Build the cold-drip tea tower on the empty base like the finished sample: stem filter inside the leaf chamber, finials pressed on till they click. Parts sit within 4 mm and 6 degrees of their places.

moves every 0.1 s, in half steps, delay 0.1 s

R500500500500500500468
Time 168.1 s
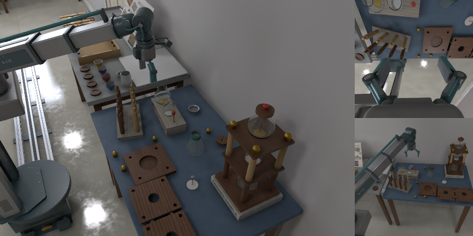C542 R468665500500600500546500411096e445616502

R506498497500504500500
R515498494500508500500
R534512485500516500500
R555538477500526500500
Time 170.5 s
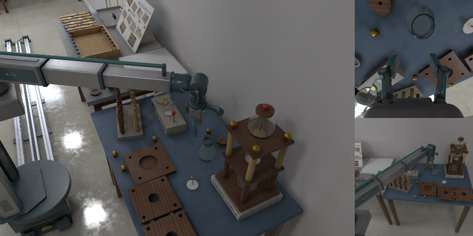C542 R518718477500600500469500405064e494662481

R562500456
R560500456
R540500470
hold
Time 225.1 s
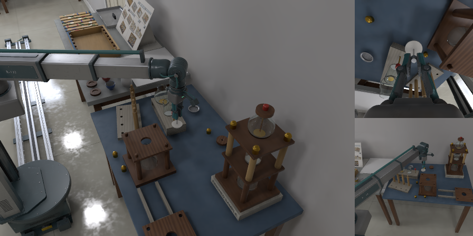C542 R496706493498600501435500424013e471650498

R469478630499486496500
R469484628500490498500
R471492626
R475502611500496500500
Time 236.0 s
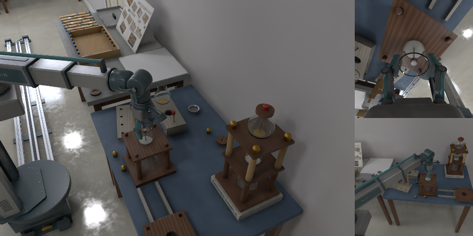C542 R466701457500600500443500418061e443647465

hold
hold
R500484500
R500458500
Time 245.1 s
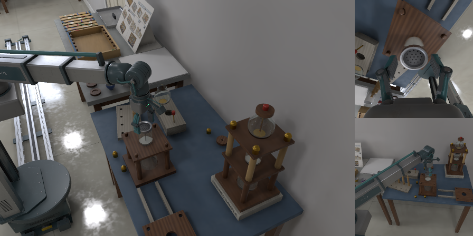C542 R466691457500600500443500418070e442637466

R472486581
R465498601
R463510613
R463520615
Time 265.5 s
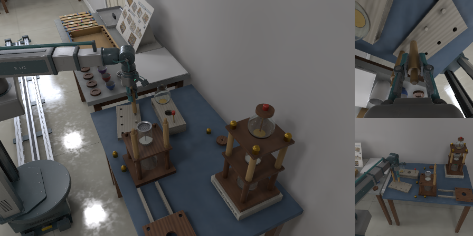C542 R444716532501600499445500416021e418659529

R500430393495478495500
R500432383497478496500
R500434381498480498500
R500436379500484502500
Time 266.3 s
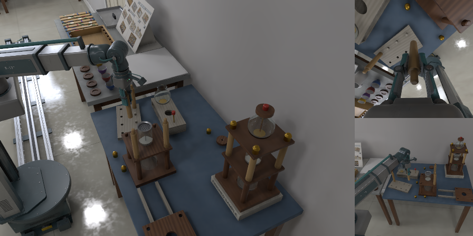C542 R444693493502600500463500407021e418640495

R505446378
R506454382501496504500
R506468396
R506488420
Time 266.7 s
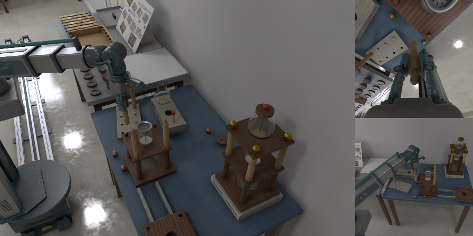C542 R445684473501600500466501406021e421633478

R504502449
R502504473
hold
R500500498
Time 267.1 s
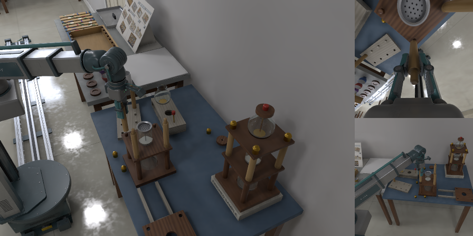C542 R445684464500600500466500406021e422633472

hold
hold
R500510502498500500500
R501520504
R501530504496500501500
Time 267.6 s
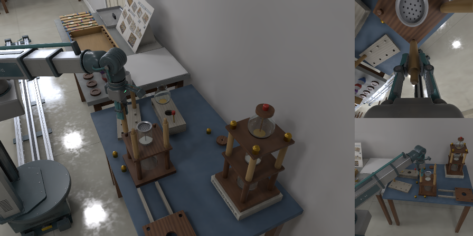C542 R445685464500600500466500406021e422634472

R500532502498500500500
R500530500
R502524500
R500516500
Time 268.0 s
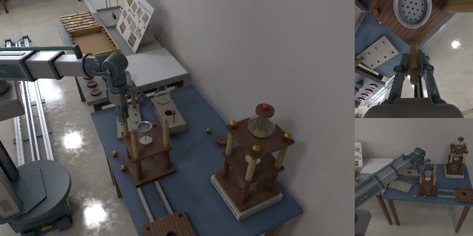C542 R445691464500600499466499406021e422638473

hold
hold
R500502500500500500521
hold
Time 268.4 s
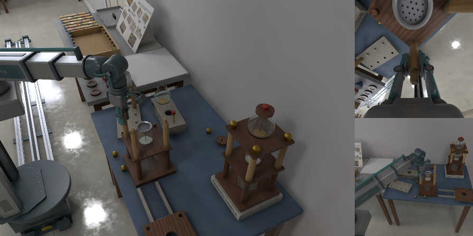C542 R445691464500600499466499406021e422639473

hold
hold
hold
hold
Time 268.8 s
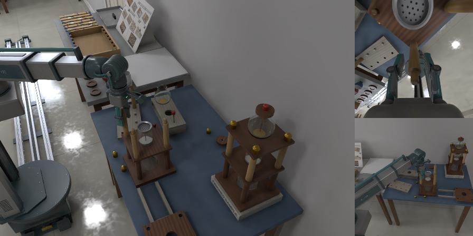C542 R445692464500600499466499406042e422639473

R500494500
R500462500
R500426502
R500404502
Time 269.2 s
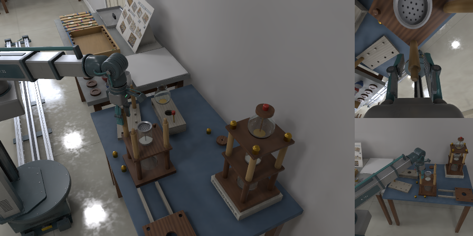C542 R445686464500600499466499406042e422635473

R501404504
R497424521500498500500
R495448543500496502500
R490476578500492502500
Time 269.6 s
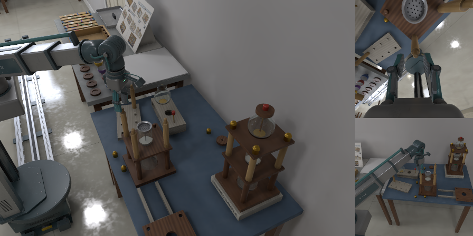C542 R445672467500600499467499406042e422623476

R490498607502490502500
R489514625502490502500
R490526631502490502500
R492534633500490502500
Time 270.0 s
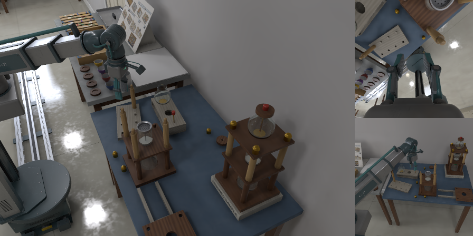C542 R443673487499600499472499404042e420624492

R494540630500492500500
R496544630502492500500
R495548628502492500500
R497550628502492500500
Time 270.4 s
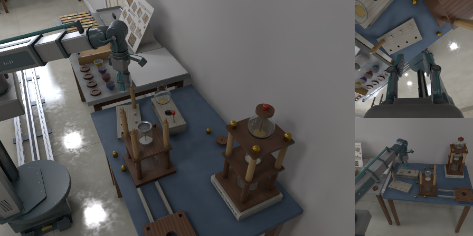C542 R442681509499600499477499403042e419630511

R497554626502490498500
R497556626502490498500
R497560624502488498500
R497564622502488500500
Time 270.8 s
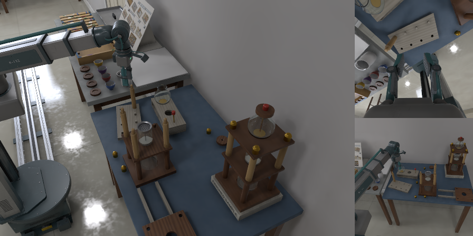C542 R442690530500600499483499401042e418638529

R497568614502486500500
R497572596502488500500
R497572571502490498500
R498576543
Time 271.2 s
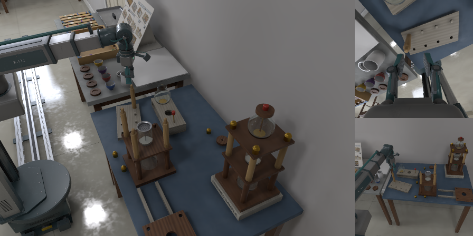C542 R441701546500600499489499401042e417646541

R499580518
R501586506
R500588500
R500580500
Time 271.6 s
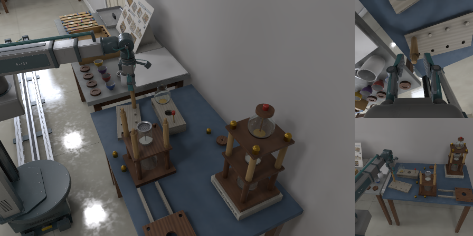C542 R441716550501600500491500400042e416660545

R500564500
R500540500
hold
hold
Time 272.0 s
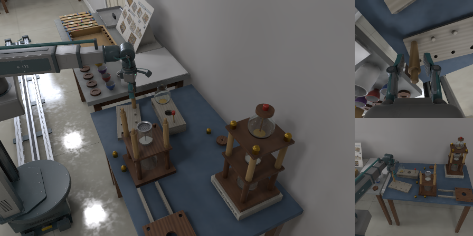C542 R441725550501600500491500400042e416667545

hold
hold
R500500500500500500472
hold
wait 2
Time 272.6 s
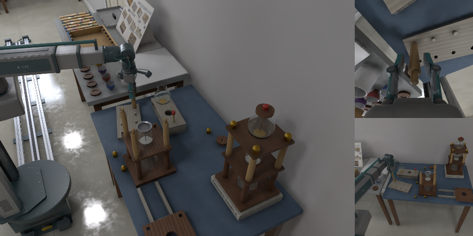C542 R441725550501600500491500400039e416667545

hold
hold
hold
R500500500500500500493
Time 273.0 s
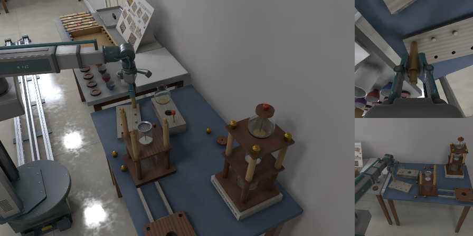C542 R441725550501600500491500400021e416667545

R500488500
R500468500
R504450489
R512440474
R522436448
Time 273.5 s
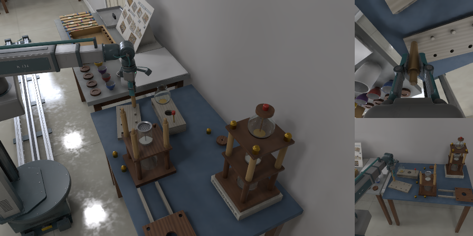C542 R442719549501600500491500400021e417662543

R535436424
R542436404
R547438396
R548442391
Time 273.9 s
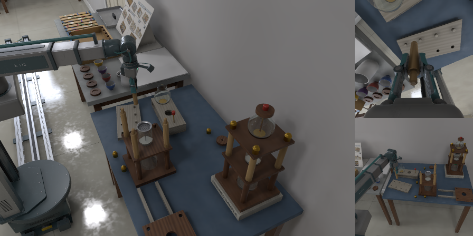C542 R447709536501600501491501400021e423653531

R548442389
R546444390
R546444390498500500500
R546446390
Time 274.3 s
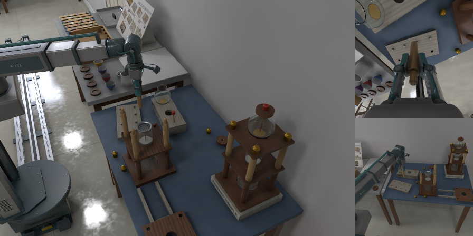C542 R455699518501600501491501400021e431644516

R549446387
R549448387
R551450387
R552452391
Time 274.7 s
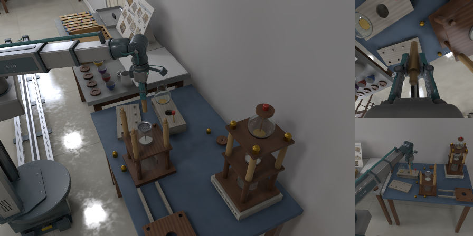C542 R464690499500600500491500400021e440636499

R551458395
R543474408
R533492428
R521502454
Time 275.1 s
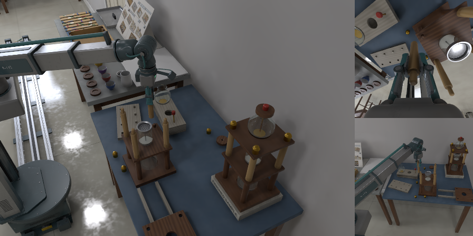C542 R472683481500600500491500400021e448631485

hold
R505504493
hold
hold
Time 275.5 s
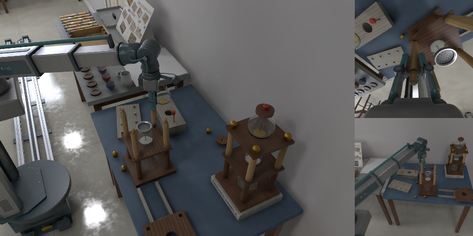C542 R474684477500600500491500400021e450632483

R500500500
hold
R498508500502500500500
R496518499
R496530499
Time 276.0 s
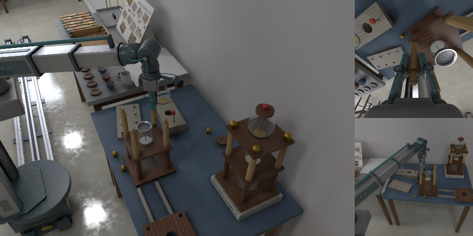C542 R474685477501600500491500400021e450633483

R498534498
R498530500
R500524500
R500514500
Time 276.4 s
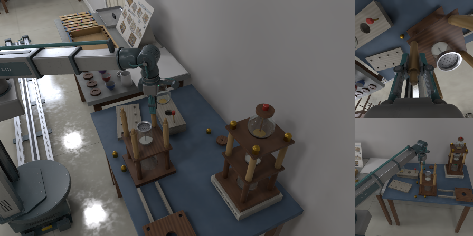C542 R473690477501600501491501400021e449637482

hold
hold
hold
R500500500500500500540
R500500500500500500540
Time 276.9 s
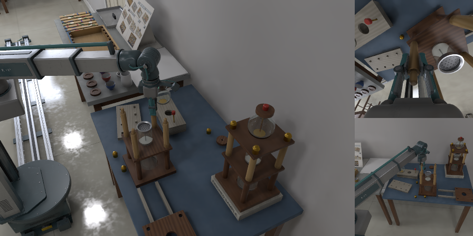C542 R474691477501600501491501400021e449638482

R500500500500500500540
R500500500500500500540
R500500500500500500540
R500500500500500500531
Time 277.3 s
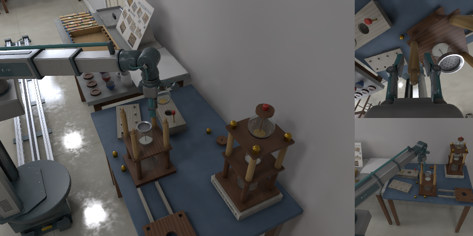C542 R474691477501600501491501400056e449638482

hold
hold
R500494500
R500462500
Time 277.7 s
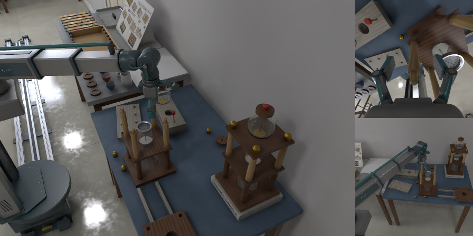C542 R474691477501600501491501400080e449638482

R500424500
R500404500
R499406496
R505428477500498500500
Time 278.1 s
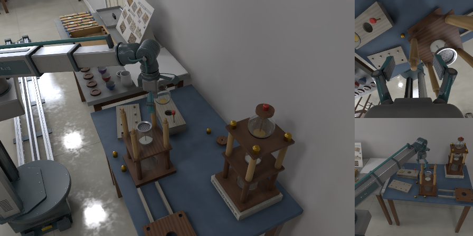C542 R473681477501600501491501400080e449630482

R509450452500498498500
R515478417499496496500
R517502390499492494500
R517528376499488496500
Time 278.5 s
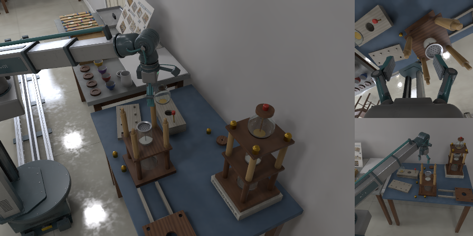C542 R475671468502600500493501400080e451621472

R513548373499484496500
R507568377500480500500
R504580384500478500500
R503590390498476502500
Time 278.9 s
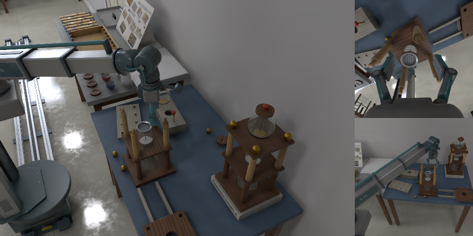C542 R477678449504600501501501400080e452627458

R504594394499476504500
R506596396499476504500
R508598396499478504500
R510598397498478502500
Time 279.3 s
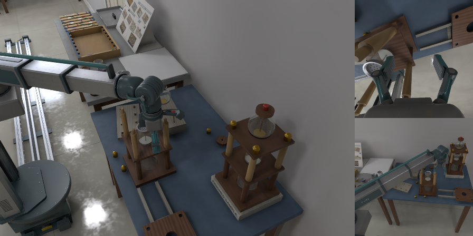C542 R478694431502600501515501401080e455640441

R512596397498480502500
R516594396498482502500
R520592394498482500500
R522592393498484500500
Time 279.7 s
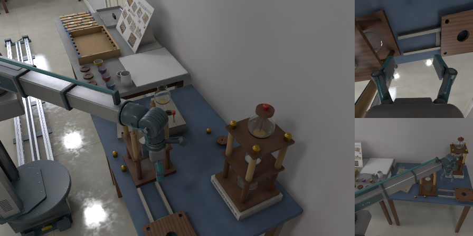C542 R481712411500600501528501404080e460658421

R522590391498484500500
R524590395500486500500
R523590399500486500500
R519582416500490500500
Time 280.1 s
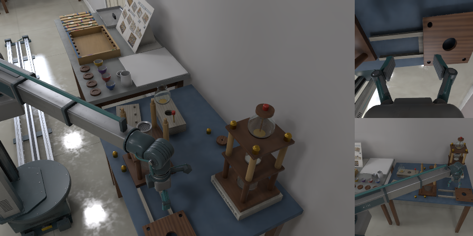C542 R485728393499600500537501407080e465672404

R515572437500492498500
R508546462
hold
R501506496498500500500
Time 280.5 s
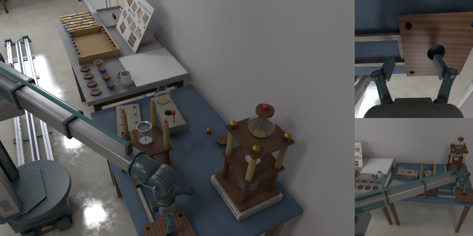C542 R487739383500600501541501409080e467680396

R500500500
hold
hold
R500518500
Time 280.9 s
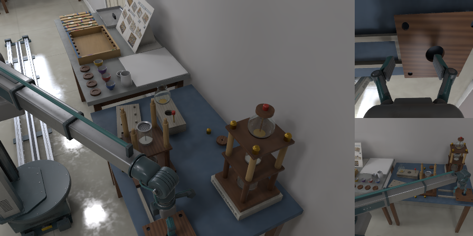C542 R487739382500600500541500409080e467681397

R500534500
R500546500
R500542500
R500530500
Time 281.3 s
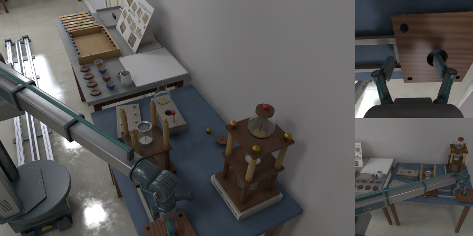C542 R487746382500600500541500409080e467686397

hold
hold
hold
R500500500500500500473
hold
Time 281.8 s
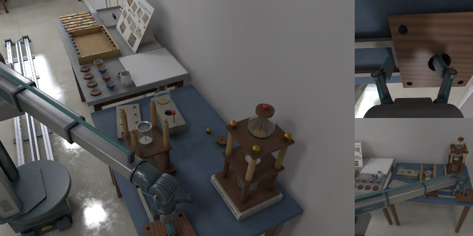C542 R487747382500600500541500409080e467688397

hold
hold
hold
hold
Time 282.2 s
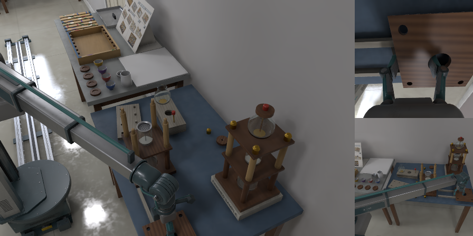C542 R487747382500600500541500409061e467688397

R500494500
R499472504500500500490
R496442511
R492408526
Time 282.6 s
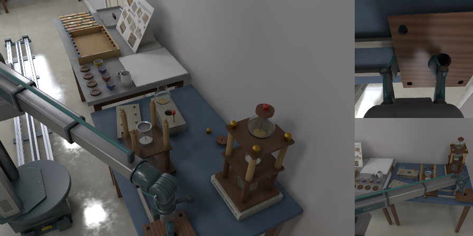C542 R487745383500600500541500409061e467684397

R488384538
R486372551
R483370557
R481374564
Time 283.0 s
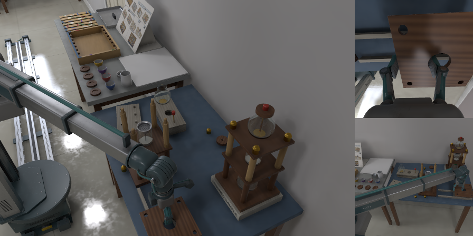C542 R485726389500600500541500409061e464666404

R478376566
R476378570500498500500
R475380575
R474384581
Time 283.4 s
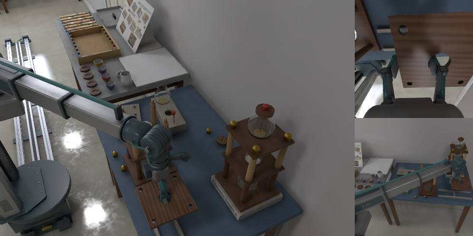C542 R482708399500600500541500409061e461652412

R473390585
R471394589
R470398594
R467404598
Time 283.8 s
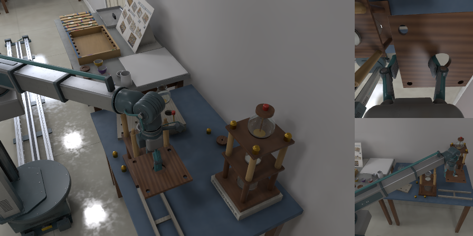C542 R477686415500600500542500409061e454632429

R466412604
R462420611500498500500
R461430617
R460446623
